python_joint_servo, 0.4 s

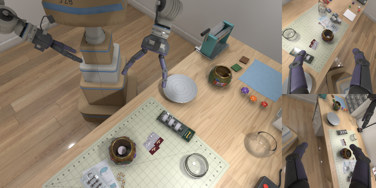R joints 104 15 -87 79 -52 30 130, 434 54 320, -7 73 -68, 77 47 43, 118, tips 0 -68 146, 0 67 147. L joints -33 134 31 102 -31 15 -126, 535 324 319, 57 -29 -77, -16 -96 24, 126, tips 0 75 146, 0 -74 147. Torso joints 476. Camera 936 324 836, -54 -2 -84, -3 100 0
right.servo_j([1.818, 0.257, -1.512, 1.373, -0.913, 0.529, 2.262])
right.gripper.move(0.118)
right.move_thumb(0.000, -0.068, 0.146)
right.move_index(0.000, 0.067, 0.147)
left.servo_j([-0.570, 2.341, 0.543, 1.776, -0.534, 0.264, -2.206])
left.gripper.move(0.126)
left.move_thumb(0.000, 0.075, 0.146)
left.move_index(0.000, -0.074, 0.147)
torso.move(0.476)

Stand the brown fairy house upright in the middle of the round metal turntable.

right.servo_j([1.651, 0.330, -1.436, 1.386, -0.740, 0.412, 2.406])
left.servo_j([-0.751, 2.365, 0.642, 1.645, -0.349, 0.154, -2.257])
